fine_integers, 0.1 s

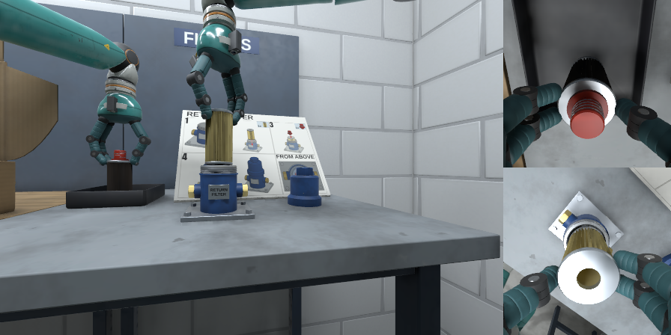R 530 4 182, 0 1 -100, 74 -67 0, 41, tips 0 -29 145, 12 30 146, -12 28 146. L 659 240 105, -2 1 -100, 1 -100 -1, 44, tips 0 32 145, 12 -29 146, -12 -29 147. Base. Head -7 0. Camera 180 -11 85, 99 -13 0, -13 -99 0
52995,416,18192,-28662,-12735,-67,4113,0,-2933,14509,1151,2957,14641,-1151,2824,14647,65922,23999,10487,-31335,-85,245,4366,0,3186,14510,1152,-2895,14614,-1151,-2883,14655,0,0,0,-1257,11

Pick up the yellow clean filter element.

52994,415,16292,-28659,-12736,-48,2656,0,-1292,14045,1152,1645,14341,-1151,1617,14359,65933,23965,10406,-31349,-81,253,4933,0,3486,14510,1151,-3295,14614,-1152,-3283,14655,-11,-2,0,-1257,-8
